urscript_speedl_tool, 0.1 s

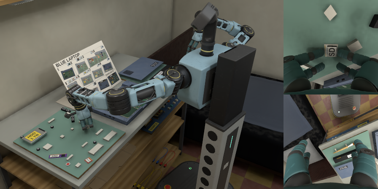R 352 697 1618, 0 100 0, -84 0 -54, 112, tips 19 -66 131, 19 66 131, -19 66 131, -19 -66 131. L -279 910 1130, 20 98 5, -27 1 96, 26, tips 19 21 109, 19 -21 109, -19 -21 109, -19 21 109. Base. Camera 1740, 0 53 85, 100 0 0

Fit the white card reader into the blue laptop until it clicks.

speedl(in_tool([0.000, 0.000, 0.000, 0.00, 0.00, 0.00]), a=5) # right
rq_move(0) # right
set_thumb([0.000, 0.000, 0.000]) # right
set_index([0.000, 0.000, 0.000]) # right
set_middle([0.000, 0.000, 0.000]) # right
set_ring([0.000, 0.000, 0.000]) # right
speedl(in_tool([0.003, -0.003, 0.004, 0.00, 0.00, 0.00]), a=5) # left
rq_move(215) # left
set_thumb([0.000, -0.026, 0.000]) # left
set_index([0.000, 0.026, -0.001]) # left
set_middle([0.000, 0.025, -0.001]) # left
set_ring([0.000, -0.026, -0.001]) # left
set_base([0.000, 0.000, 0.00])
